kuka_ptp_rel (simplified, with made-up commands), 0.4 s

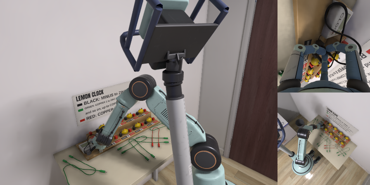R joints -31 31 110 -108 37 141, 558 209 41, 75 -15 -64, 62 -18 76, 5, tips 0 -3 125, 11 9 132, -10 9 132. Torso joints 195. Base. Camera -301 563 697, 72 -60 -34, -65 -76 -4

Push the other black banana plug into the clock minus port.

PTP_REL {A1 -0.26, A2 -2.43, A3 0.48, A4 2.64, A5 -0.39, A6 -3.04}
GRIP(24.8)
SET_thumb({thumb_x 0.0, thumb_y -18.2, thumb_z 7.4})
SET_index({index_x 26.6, index_y 15.4, index_z 15.9})
SET_middle({middle_x -26.8, middle_y 15.7, middle_z 15.5})
